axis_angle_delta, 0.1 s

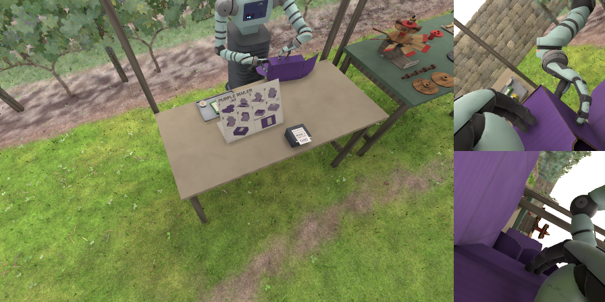R 459 9 867, 85 42 -30, -39 91 16, 59, tips 13 7 105, 17 74 106, 3 83 105. L 493 85 959, 0 -13 -99, 4 99 -13, 36, tips 14 -19 104, 18 -67 106, 3 -67 105. Base. Camera 1732 -687 1964, -51 13 -85, 29 96 -3

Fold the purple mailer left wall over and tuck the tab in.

right position: 0.8 -0.1 0.1; rotation: -0.30 -0.16 -0.94 9.3; gripper: 5.6; thumb: 0.0 0.4 0.0; index: 0.0 0.1 0.0; middle: 0.0 -0.1 0.0
left position: -0.1 -0.2 -0.6; rotation: -0.92 0.34 0.17 0.7; gripper: 3.5; thumb: 0.4 0.0 0.1; index: 0.0 0.0 0.0; middle: 0.0 0.0 0.1
base: 0.0 0.0 0.0
